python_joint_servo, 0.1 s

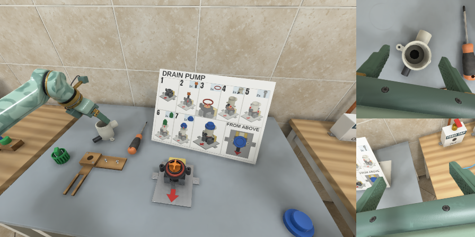R joints 67 101 -12 128 -119 95 10, 433 -422 389, 77 -7 -64, -7 -100 3, 110. L joints 71 57 -48 84 -135 91 -27, 627 398 106, 41 -15 -90, -33 -95 1, 86. Torso joints 242. Base. Head 8 39. Camera 193 12 488, 77 10 -63, 13 -99 0
right.servo_j([1.164, 1.758, -0.214, 2.238, -2.072, 1.666, 0.170])
right.gripper.move(0.110)
left.servo_j([1.239, 1.003, -0.842, 1.468, -2.349, 1.595, -0.479])
left.gripper.move(0.086)
torso.move(0.242)
base.move(0.000, 0.000, 0.000)
head.move(0.134, 0.675)

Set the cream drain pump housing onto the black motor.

right.servo_j([1.165, 1.759, -0.214, 2.238, -2.072, 1.666, 0.170])
left.servo_j([1.230, 1.000, -0.841, 1.465, -2.355, 1.580, -0.470])
